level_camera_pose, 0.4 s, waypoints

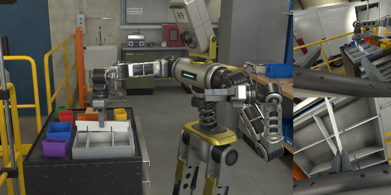R -190 487 1337, 0 100 1, -8 1 -100, 2. L 213 300 1108, -98 7 20, 21 41 89, 110. Base. Camera 586, 0 27 96, 100 0 0
R453622584500600501492501400002 L553575527402507520521541589110 B500500500

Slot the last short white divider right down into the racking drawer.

R454625578500600500510500400000
